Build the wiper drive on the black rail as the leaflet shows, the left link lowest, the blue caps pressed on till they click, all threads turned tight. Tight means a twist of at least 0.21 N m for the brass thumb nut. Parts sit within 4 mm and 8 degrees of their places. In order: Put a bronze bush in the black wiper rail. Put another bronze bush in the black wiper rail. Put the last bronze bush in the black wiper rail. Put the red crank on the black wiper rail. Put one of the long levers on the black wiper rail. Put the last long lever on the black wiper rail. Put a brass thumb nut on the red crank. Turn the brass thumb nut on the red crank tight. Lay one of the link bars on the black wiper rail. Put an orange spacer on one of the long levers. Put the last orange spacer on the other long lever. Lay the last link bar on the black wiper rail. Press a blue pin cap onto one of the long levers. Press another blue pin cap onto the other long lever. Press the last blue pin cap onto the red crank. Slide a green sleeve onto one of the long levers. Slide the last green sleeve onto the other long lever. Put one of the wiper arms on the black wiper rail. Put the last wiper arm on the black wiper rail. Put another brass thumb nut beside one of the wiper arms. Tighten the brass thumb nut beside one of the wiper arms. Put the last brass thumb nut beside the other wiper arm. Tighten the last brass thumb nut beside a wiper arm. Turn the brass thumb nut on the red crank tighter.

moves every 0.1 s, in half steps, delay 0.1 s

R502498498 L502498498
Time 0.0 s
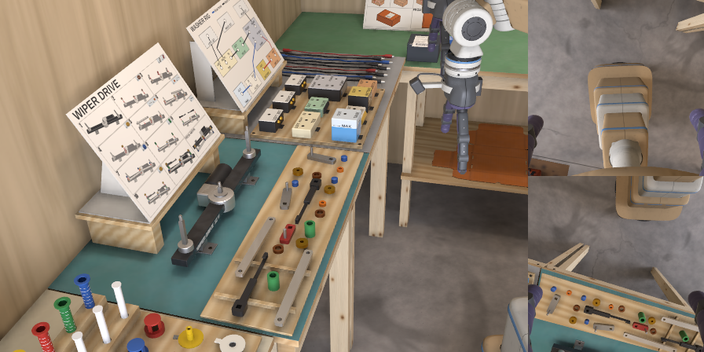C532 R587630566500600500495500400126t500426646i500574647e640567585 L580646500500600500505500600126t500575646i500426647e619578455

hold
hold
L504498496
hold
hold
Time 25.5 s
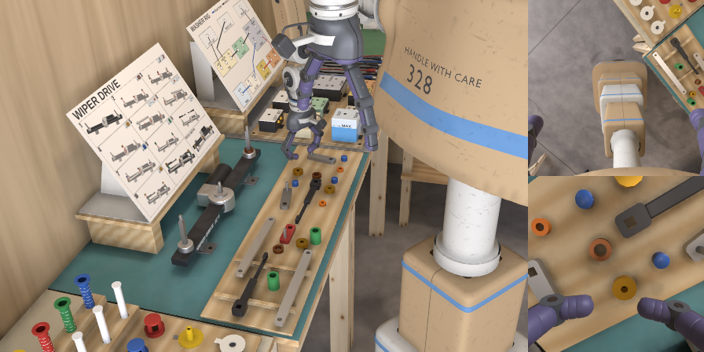C532 R515713606500600500421501439034t500474630i500525631e507586605 L519595436500600500446500584126t500575646i500426647e581525424

R530516491
R514506495
hold
hold
hold
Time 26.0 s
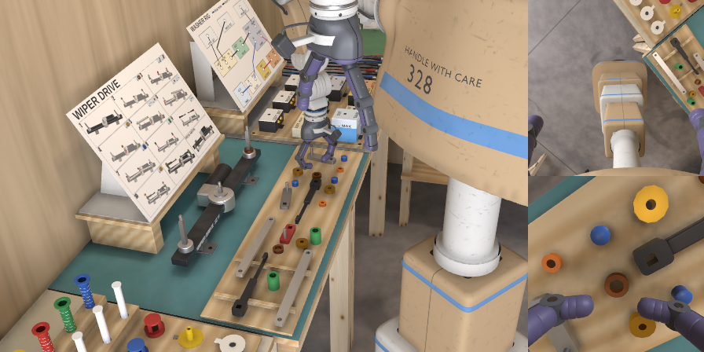C532 R522717604500600500420501440034t500474630i500525631e509592606 L519595436500600500446500584126t500575646i500426647e581525424

hold
hold
R502498500
hold
R502498500
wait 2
R502508498
R502520498500502500500
R502532498
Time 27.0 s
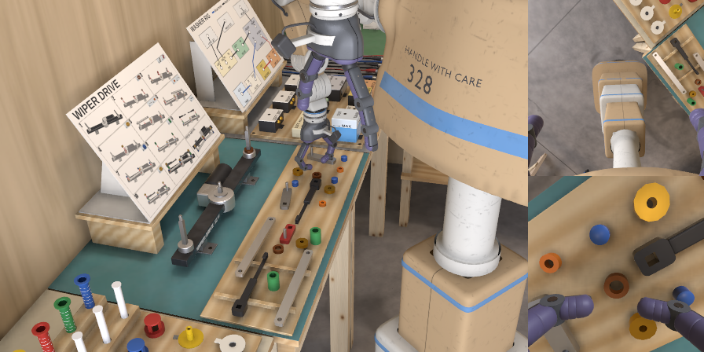C532 R522719604500600500420501440034t500474630i500525631e509593606 L519595436500600500446500584126t500575646i500426647e581525424

R502538500
R502530500
R504518498
R504506498500500502500
R502500500
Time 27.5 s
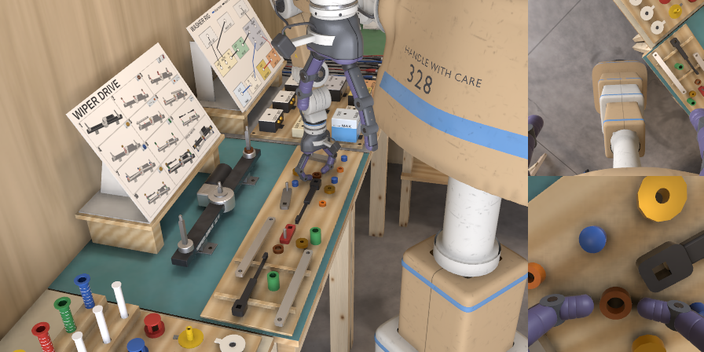C532 R522727604500600500420500440034t500474630i500525630e512601606 L519595436500600500446500584126t500575646i500426647e581525424

R502498500i500501500
Rt500505500i500495500
hold
hold
Rt500503500i500495500
Ri500495500
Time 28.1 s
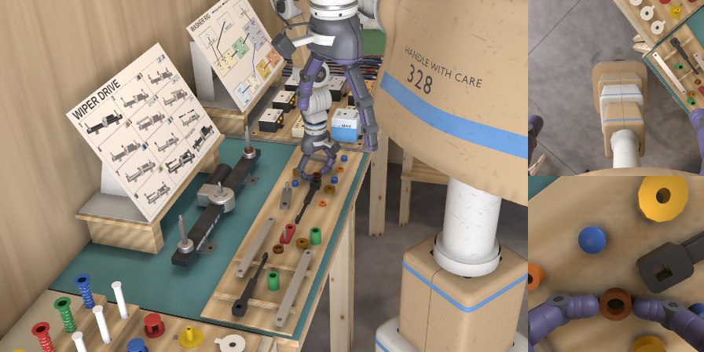C532 R522727604500600500420500440025t500479630i500520630e512601606 L519595436500600500446500584126t500575646i500426647e581525424

Rt500498500i500499500
Rt500500499i500497498
Rt500503498i500494497
Rt500505497i500493496
Rt500504498i500494497
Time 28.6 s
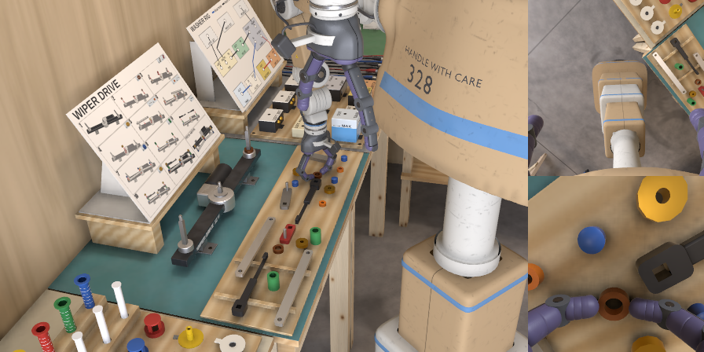C532 R522727604500600500420500440022t500479629i500517630e512601606 L519595436500600500446500584126t500575646i500426647e581525424

Rt500506498i500492497
hold
hold
R502484500
R498468498
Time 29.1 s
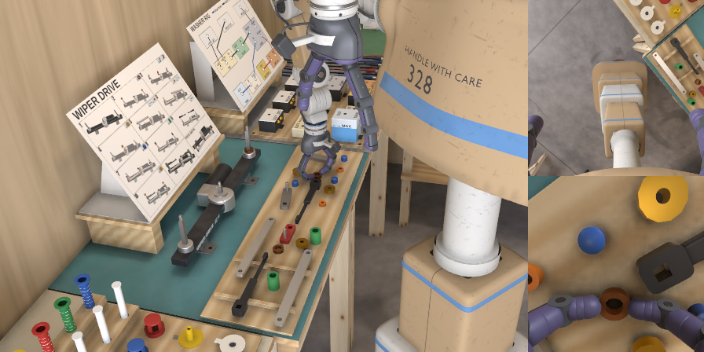C532 R522727604500600500420500440020t500480629i500517630e512601606 L519595436500600500446500584126t500575646i500426647e581525424

R484454489
R463446478
R432446461
R406450448500502500500
R394452441
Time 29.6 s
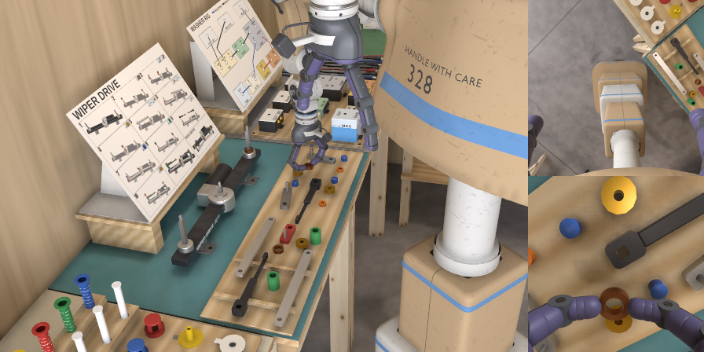C532 R513716600500600500420500440020t500480629i500517630e508590605 L519595436500600500446500584126t500575646i500426647e581525424

R390450441500504500500
R392450441
R394452443
R394454441500502498500
R396456444500504498500
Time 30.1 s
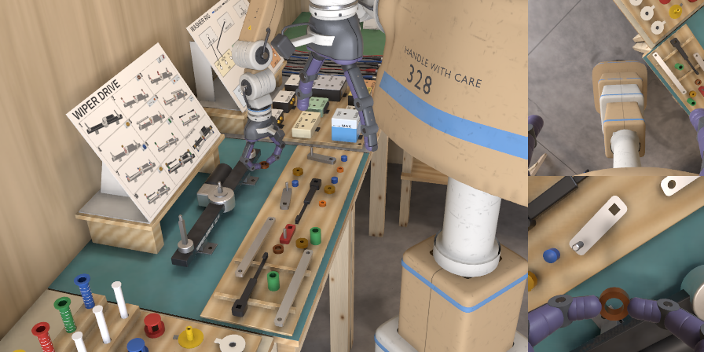C532 R484704584499600500419499442020t500480629i500517630e505585603 L519595436500600500446500584126t500575646i500426647e581525424

R408470450
R422486457500502500500
R449500468
R473508481
R490506492
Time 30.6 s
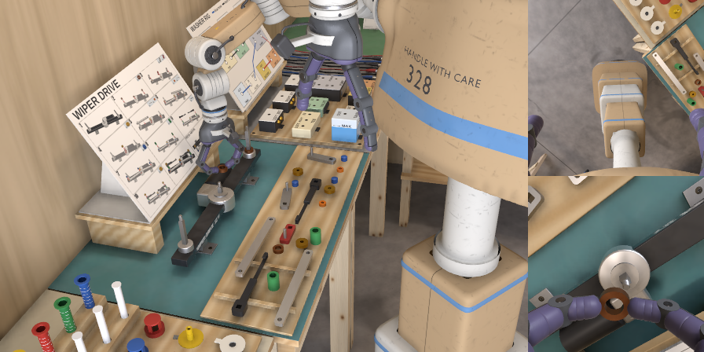C532 R460698572500600499417500444020t500480629i500517630e500601597 L519595436500600500446500584126t500575646i500426647e581525424

hold
hold
hold
R502506500
R502518500502500498500
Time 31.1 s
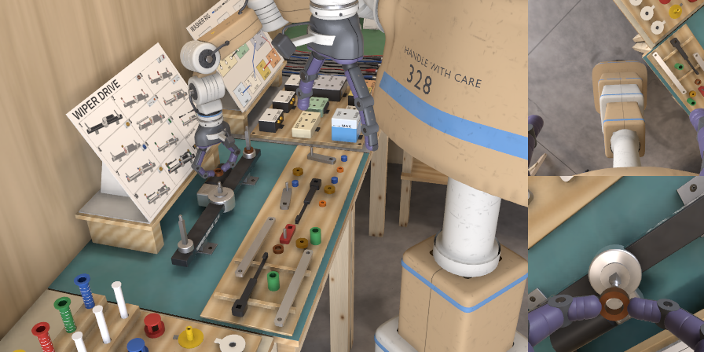C532 R459700571500600500417500444020t500480629i500517630e499603596 L519595436500600500446500584126t500575646i500426647e581525424

R502526498
R502528498500500498500
R504528500
R504526500
R504524500
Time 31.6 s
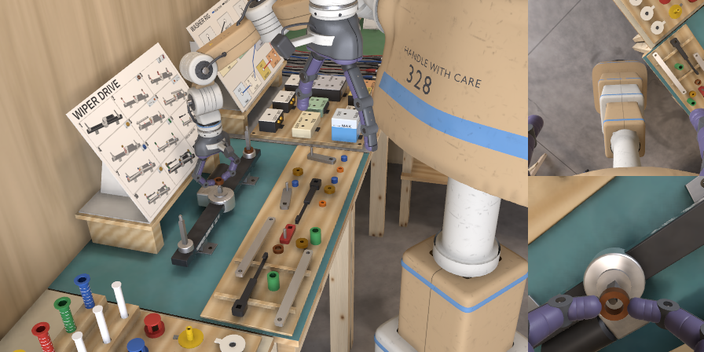C532 R458707571502600500417502444020t500480629i500517630e498609592 L519595436500600500446500584126t500575646i500426647e581525424

R504524500
R504518500
R504514498
R504508500
hold
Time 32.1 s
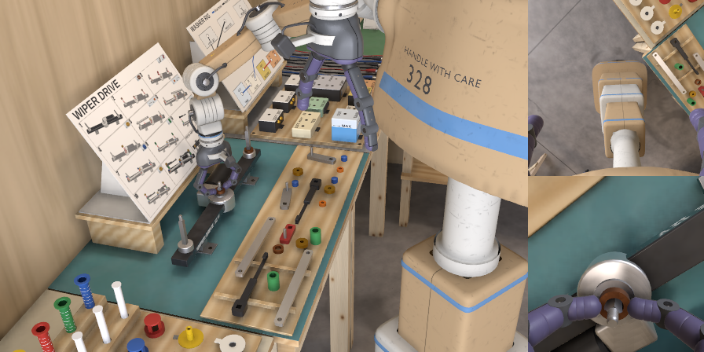C532 R458713571502600500417502444020t500480629i500517630e498613590 L519595436500600500446500584126t500575646i500426647e581525424

R504498500
hold
Rt500504499i500494498
Rt500501499i500498499
Rt500499500i500501500
Rt500497500i500503500
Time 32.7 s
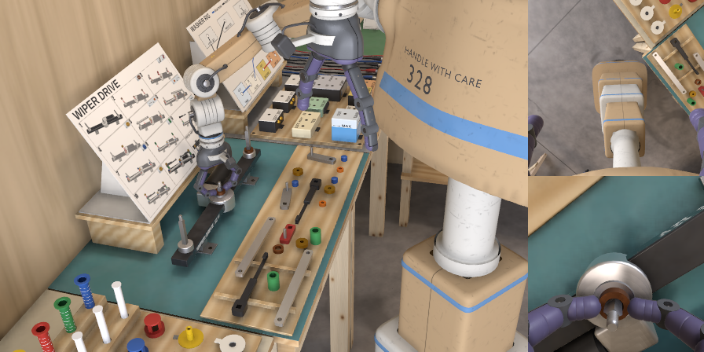C532 R458714571502600500417501444021t500480629i500517629e498613590 L519595436500600500446500584126t500575646i500426647e581525424

Rt500495500i500505500
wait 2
Rt500498501i500503501
Rt500498501
hold
Rt500501500i500502502
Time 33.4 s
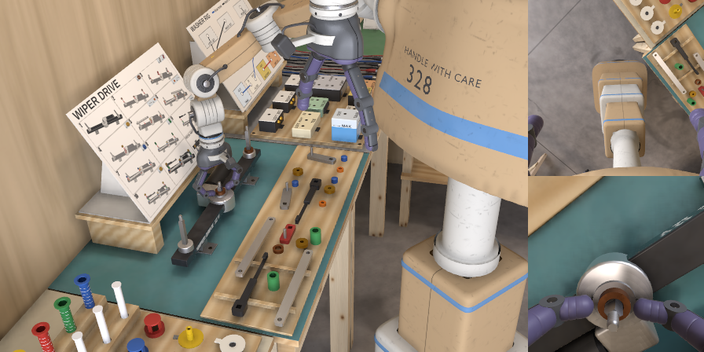C532 R458714571502600500417502444032t500474630i500521629e498613590 L519595436500600500446500584126t500575646i500426647e581525424

hold
Ri500503502
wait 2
R502486498
R504472498i500501500
R506454496500498500500
R512446491500492500500
R525462475500478500500
